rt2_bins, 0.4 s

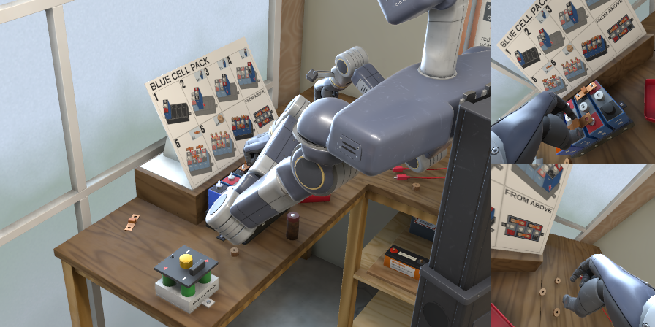R 624 -296 172, 0 0 -100, 96 -29 0, 16, tips 15 25 124, 16 69 125, 7 43 74, -10 40 66, -21 39 60. L 483 37 163, 0 1 -100, -96 -29 0, 7, tips 16 -32 124, 16 -62 126, 7 -45 62, -10 -43 56, -22 -42 51. Base. Camera -666 954 1085, 68 -51 -52, -60 -80 1

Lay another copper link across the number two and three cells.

0 128 128 128 128 128 128 212 128 128 128 128 128 128 128 128 128 128 128 128 128 128 128 129 128 118 128 128 130 255 128 128 128 128 128 128 128 128 128 128 128 128 128 128 128 128 128 128
